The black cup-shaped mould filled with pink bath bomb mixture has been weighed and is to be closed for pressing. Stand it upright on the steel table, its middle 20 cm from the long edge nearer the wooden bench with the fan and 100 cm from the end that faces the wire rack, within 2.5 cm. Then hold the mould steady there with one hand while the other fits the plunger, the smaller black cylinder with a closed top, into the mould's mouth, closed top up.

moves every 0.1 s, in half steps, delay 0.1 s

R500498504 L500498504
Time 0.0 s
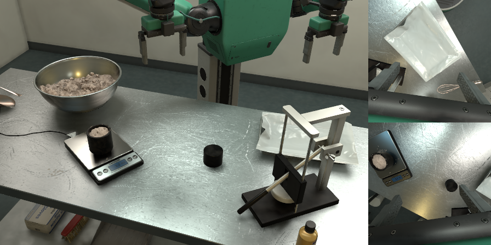C535 R485628517500600500590500544110e426584588 L606635529501600500589500545110e671592595

R492506503500496500500
R478520498500490500500
R459540496500482500500
R441556492500474500500
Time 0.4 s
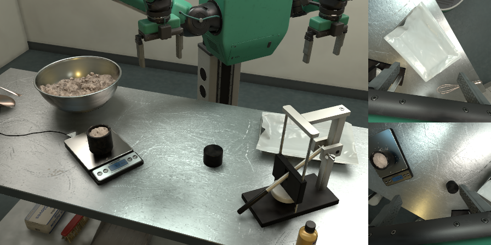C535 R482632517500600500587500549110e424587588 L606635529501600500589500545110e671592595

R433564490498470500500e471554513
R431566491498470500500e478540520
R431566491500468502500e482530520
R431566491500468502500
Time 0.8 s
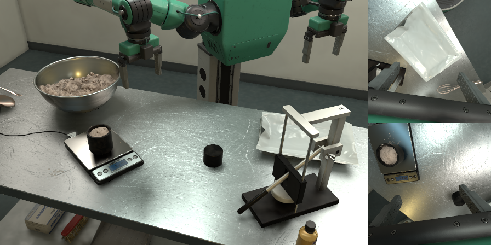C535 R466647514501600500574499567110e417599592 L606635529501600500589499545110e671592595

R429568489498470502500
R429568489498470502500
R427566491500468502500
R429566491500468500500
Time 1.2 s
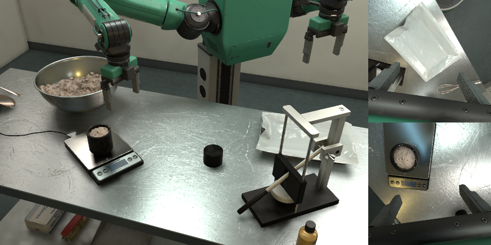C535 R450662511500600500555500583110e415603596 L606635529501600500589500545110e671592595

R431564491498470500500
R433564490498470502500
R443552491500474502500
R457538494500482502500
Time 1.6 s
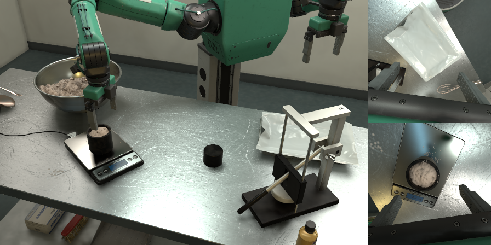C535 R435677508500600500535500594110e414606597 L606635529501600500589500545110e671592595

R476522498498490500500
R492506503498496500500 L502498504
hold
hold
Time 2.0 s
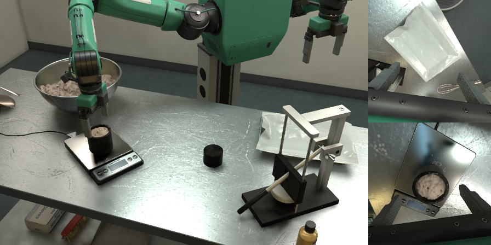C535 R430682508500600500528500596110e413607597 L606635529501600500589499545110e671592595

hold
hold
hold
R502494504
hold
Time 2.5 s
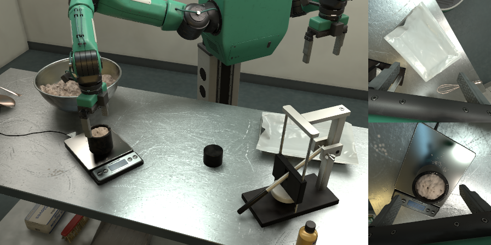C535 R430682508500600500528500596110e413607597 L606635529501600500589499545110e671592595

R502496504
hold
hold
R500512504
R500530504
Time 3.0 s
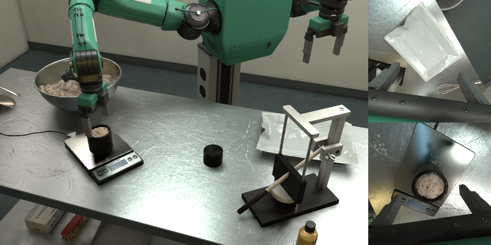C535 R430681508500600500528500596110e413607597 L606635529501600500589499545110e671592595

R500546504
R498552504
R498544504
R500532502
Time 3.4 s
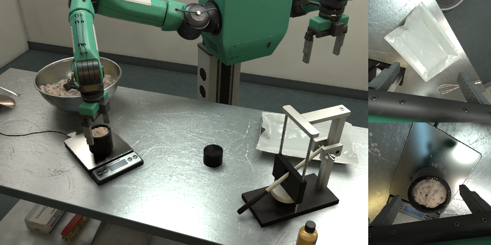C535 R430691508500600500528500596110e413608595 L606635529501600500589499545110e671592595

R502516502
hold
hold
hold
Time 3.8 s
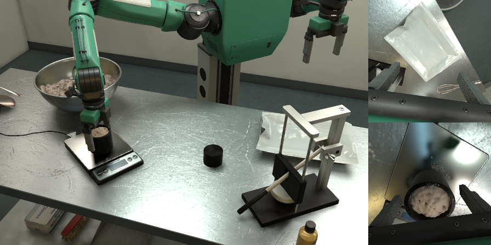C535 R430696508500600500528500596110e413609594 L606635529501600500589499545110e671592595

hold
R500496502500500500460 L500498502500500500460
R500496502500500500460 L500498504500500500460
R502498504500500500460 L502500504500500500460
R502498504500500500460 L502498504498500500468
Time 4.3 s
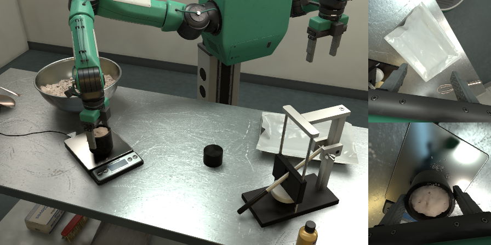C535 R430696508500600500528500596078e413609594 L606635529501600500589499545072e671592595

R500498504500500500490
R500498502500500500490 L500498504500500500500
R502494502500500500490 L498500502
R510478499500498500500 L486508503500496504500
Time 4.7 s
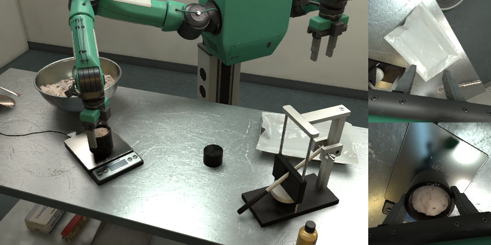C535 R430696508500600500528500596078e413609594 L606635529501600500589500545050e671592595

R522462494500494500500 L472518505501490510500
R554468481498484500500 L454528504504482516500
R586482470498472500500 L440536502504478520500
R599494462500466500500 L432542500504476520500
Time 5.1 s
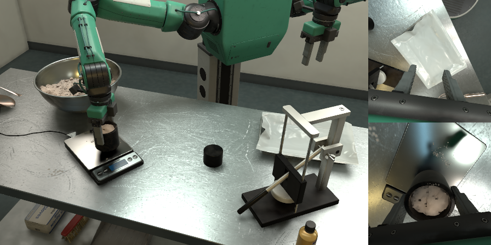C535 R439690505500600500519500598078e413610592 L598640529492600501584506554050e670595593

R601498460500464500500 L430542499504474520500
R601498462500464500500 L430538499504474522500e484528477
R601494464500466500500 L430536499504476524500e484528477
R601494464500466498500 L431534497504476522500
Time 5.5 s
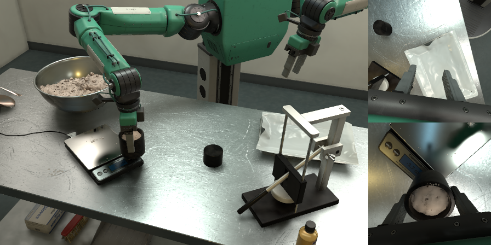C535 R461690495500600501492499600078e415622577 L582649528476597501570516569050e667601588

R601496462498464498500 L433536494504476522500
R601498462498464500500 L433534490504476522500
R599500464500466500500 L435532488504474522500
R591512467500468500500 L437528488504476522500
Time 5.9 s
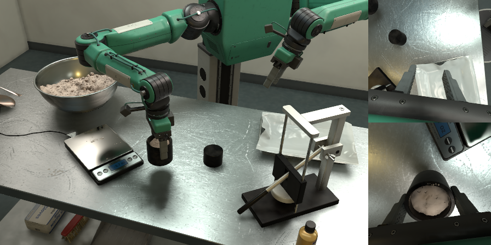C535 R483690486500600500465500594078e423640560 L567657525461592499553524582050e663608583

R580528472498472500500 L443526489504478520500
R553538483498482500500 L455520492502482516500
R526538494500490500500 L470512497501488510500
R508522501 L484504502501494506500
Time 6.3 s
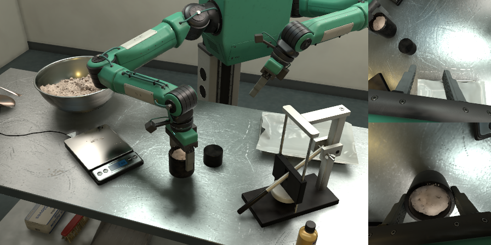C535 R497698480500600500449499586078e434653547 L555663522449586494536527589050e660614579

R502506504
hold
hold
hold
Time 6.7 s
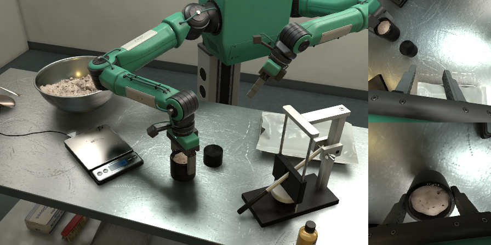C535 R498700480500600500448500585078e434655547 L554664522448585494534528590050e659615579

hold
L501498506
R498494504 L501496508
hold
hold
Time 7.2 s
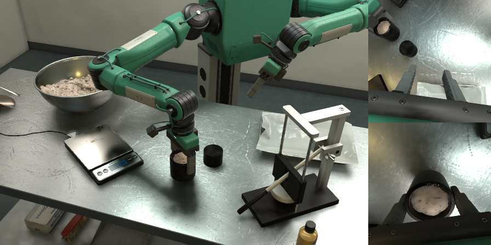C535 R498700480500600500448500585079e434654547 L554663522448585494534528590050e659615579

hold
R500506500
R500516500
R500516502
R500512502
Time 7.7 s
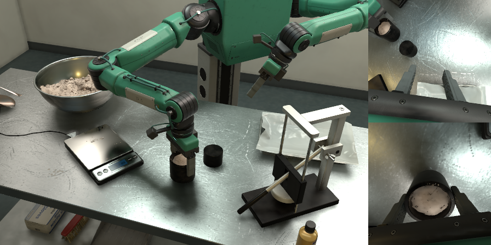C535 R497702480500600501448499585079e434655547 L554663523448585494534528590050e659615579

hold
hold
hold
hold
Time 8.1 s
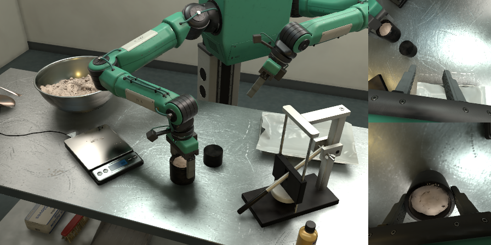C535 R497703480500600500448500585079e434655547 L554663523448585494534528590050e659615579

R502502504500500500518
hold
hold
hold
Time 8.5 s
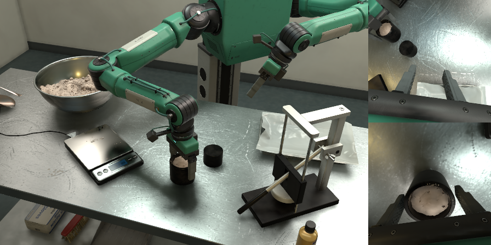C535 R497704480500600501448499585097e434655547 L554663523448585494534527590050e659615579

R500494504
R500478504
R502458504
R513436511
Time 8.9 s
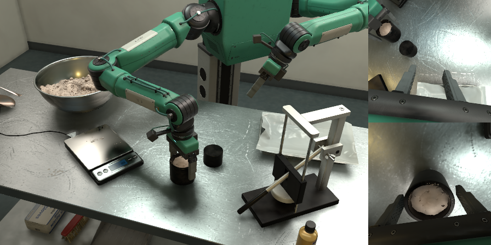C535 R497702480500600501448499585097e434655547 L554663523448585494534528590050e659615579

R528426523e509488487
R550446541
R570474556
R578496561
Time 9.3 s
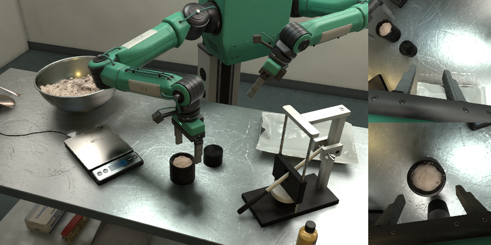C535 R504689485500600500448500586097e436653545 L554663523448585494534528590050e659615579

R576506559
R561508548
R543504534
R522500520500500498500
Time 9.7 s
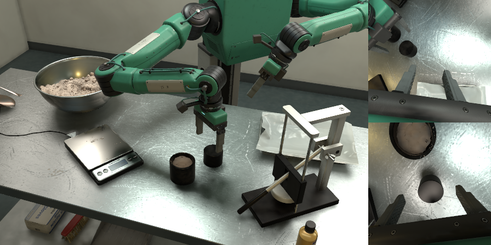C535 R519690496499600500448500586097e441657540 L554663523448585494534527590050e659615579

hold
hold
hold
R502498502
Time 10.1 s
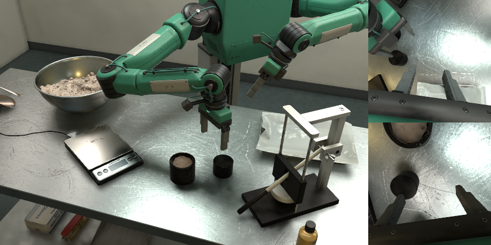C535 R522691498500600500448500586097e442658540 L554663523448585494534528590050e659615579

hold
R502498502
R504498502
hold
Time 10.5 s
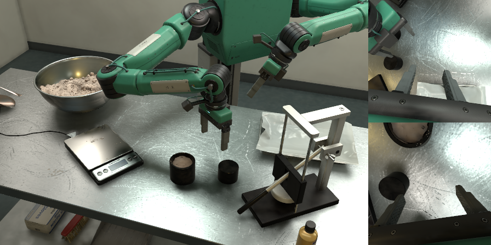C535 R522691498500600500448500586097e443658539 L554663523448585494534528590050e659615579

hold
hold
R511498485
R522500462
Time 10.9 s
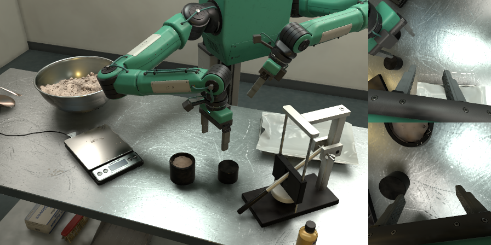C535 R523691498500600500448500586097e443659539 L554663523448585494534528590050e659615579

R536500438e556514460
R543500426e562496454
R538498436e555492461 L502498502
R526496455e540498474
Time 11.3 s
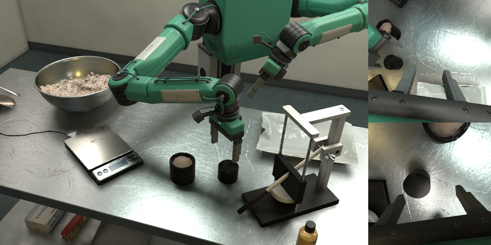C535 R531691483500600501448499586097e453660532 L554664522448585494534527590050e659615579

R512496481498500500500
hold
R500498502
hold
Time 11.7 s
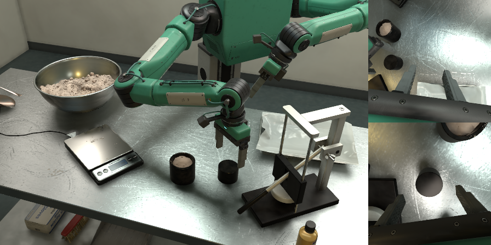C535 R533691479500600500448500586097e458660528 L554663522448585494534528590050e659615579

R502500502
R500512502
R500528502
R498542502
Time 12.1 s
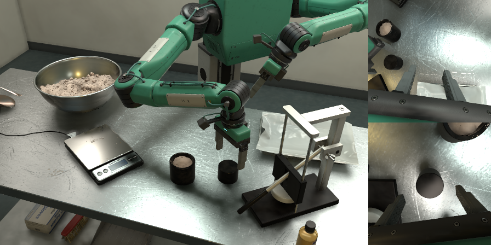C535 R533693478500600500448500586097e458660528 L554663522448585494534528590050e659615579

R500550502
R500544502
R500530502
R500516502
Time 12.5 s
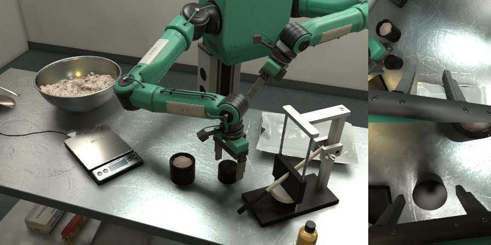C535 R533704478500600500448500586097e457664530 L554663522448585494534527590050e659615579

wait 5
R500496504
hold
R500496502
hold
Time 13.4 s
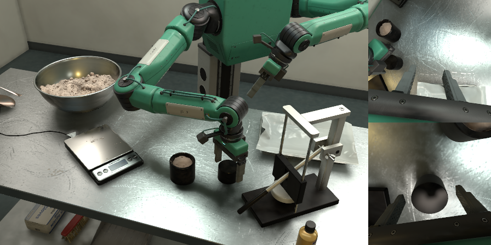C535 R532705478500600500448500586097e457664530 L554663522448585494534528590050e659615579

hold
R500498504500500500460
R500498504500500500460
R500496502500500500460
R500496502500500500460
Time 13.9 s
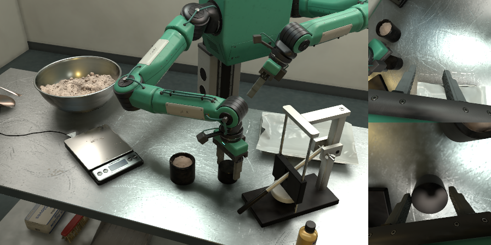C535 R532705478500600500448500586062e457664530 L554663522448585494534528590050e659615579

R500496502500500500490
R500498504498500500490 L500498504e500518496
R500498504498500500490 Le501544492
Le499562488
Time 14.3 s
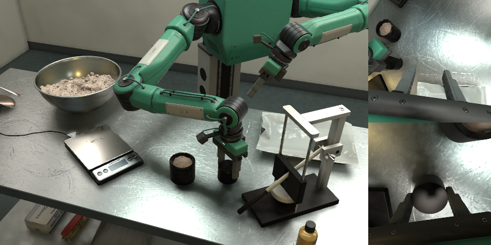C535 R532705478500600500448500586062e457664530 L554663522448585494534528590050e659617579

Le499566490
R502492502 L494500501500496502500e493554491
R502482502 L482506496501492506500
R500468502 L467514489501486512500
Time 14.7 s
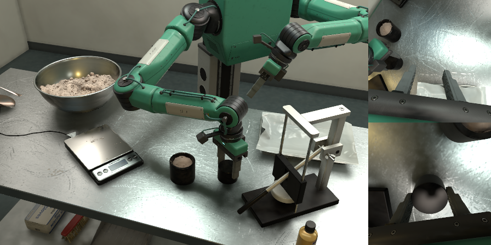C535 R532705478500600500448500586061e457664530 L553664522448585493533527590050e659629577

R500458504 L452520482504478518500
R500448504 L446524477504474522500
R500438502 L443526475504474524500
R498434502e507470487 L445524473504474524500
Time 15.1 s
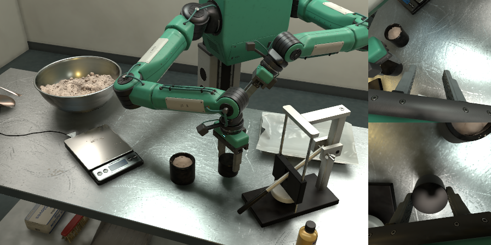C535 R532696478500600500448500586061e457661529 L543668518439578487516528595050e655635575

R492436503e499460490 L447522473504474522500
R478440504e486460499 L451522473504474522500
R462448506e476458506 L451520473504474524500
R452460505e467466515 L455522470504472524500
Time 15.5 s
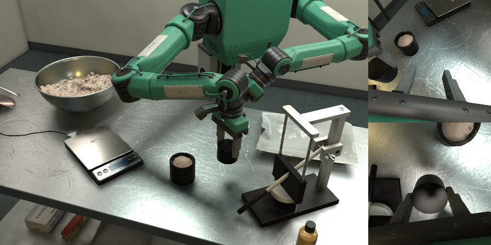C535 R530683478500600500448500586061e456654528 L531674511430568477492525596050e649643573

R446470503e466476519 L459522468502472522500
R442480504 L461522468502474522500
R440488504 L465520467504474522500
R438494504 L467520467504472522500
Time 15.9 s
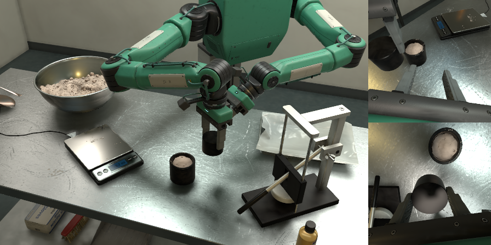C535 R518676479501600500448500586061e447647533 L521680503425556464469519593050e642649571

R438498506 L469522467504472524500
R442498506500500502500 L471522469504474524500
R450498505 L475520468504474522500
R462498504 L481518472504478518500
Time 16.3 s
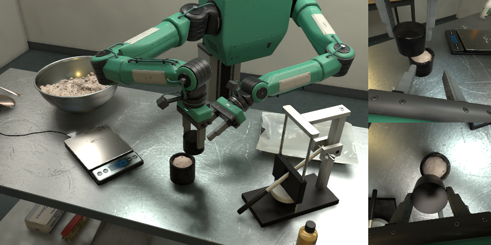C535 R504676479500600500448500586061e439645540 L514685495426544450448508585050e635658572

R474496502 L488514479501484514500
R486496503 L493506491501490508500
L498500498
hold
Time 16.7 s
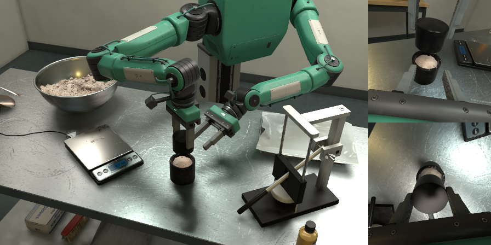C535 R498676479500600500448500586061e435644543 L511688490428538442437500578050e628669574

hold
R500498502
L498498500496500504500
L493500495493498509500
R500500504 L489504489489498515500
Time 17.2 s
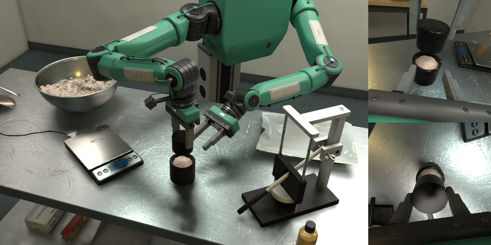C535 R498676479500600500448500586061e435644543 L510688490428536441437500578050e627670574

R499506506 L483506486484500520500
R498514504 L482508482482500520500
R498522504 L487506487486498517500
R500520504 L494500497
